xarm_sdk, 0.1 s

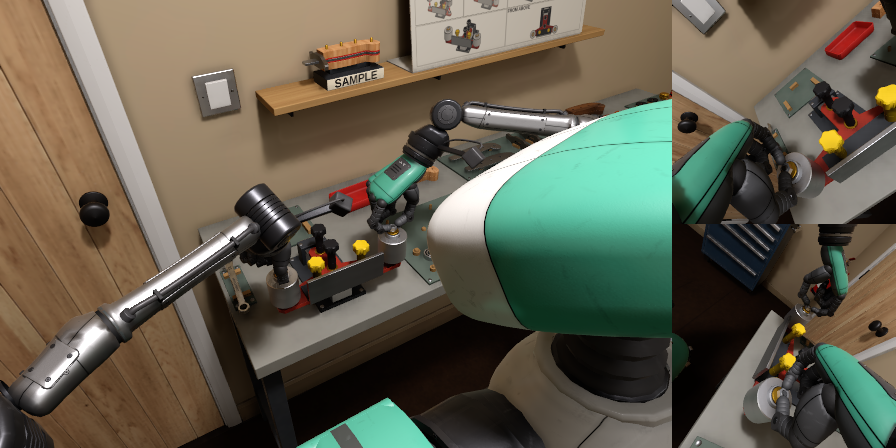R 475 -88 134, 0 0 -100, 4 100 0, 1, tips 17 35 106, 18 58 108, 6 44 64, -10 41 57, -22 41 51. L 475 136 134, 0 -1 -100, -100 9 0, 2, tips 18 -35 106, 18 -60 108, 7 -44 68, -10 -41 61, -21 -40 55. Base. Camera -24 263 627, 71 -34 -62, -46 -88 -5
right.set_servo_cartesian([475.0, -87.5, 134.2, 179.9, 0.2, 177.8])
right.set_gripper_position(12)
right.move_thumb(17.3, 34.8, 106.4)
right.move_index(18.5, 58.2, 108.2)
right.move_middle(6.1, 44.0, 63.5)
right.move_ring(-9.9, 40.9, 57.1)
right.move_little(-21.6, 41.1, 51.5)
left.set_servo_cartesian([475.1, 136.3, 134.3, 180.0, -0.5, -95.2])
left.set_gripper_position(15)
left.move_thumb(17.5, -35.2, 106.0)
left.move_index(18.5, -59.9, 107.5)
left.move_middle(6.6, -43.9, 68.3)
left.move_ring(-9.8, -40.9, 60.7)
left.move_little(-21.5, -40.5, 54.9)
base.move(0.0, 0.0, 0.0)

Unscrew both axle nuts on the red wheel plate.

right.set_servo_cartesian([474.6, -86.5, 133.8, 180.0, 0.3, 195.3])
right.set_gripper_position(0)
right.move_thumb(18.2, 40.2, 103.4)
right.move_index(19.5, 51.7, 105.2)
right.move_middle(6.1, 44.4, 63.3)
right.move_ring(-10.4, 41.3, 56.7)
right.move_little(-21.2, 41.0, 51.4)
left.set_servo_cartesian([474.8, 136.0, 134.0, 180.0, -0.3, -76.9])
left.set_gripper_position(0)
left.move_thumb(18.0, -38.7, 104.0)
left.move_index(18.9, -56.4, 105.5)
left.move_middle(6.6, -43.9, 67.5)
left.move_ring(-9.8, -41.9, 59.9)
left.move_little(-21.5, -40.4, 54.0)
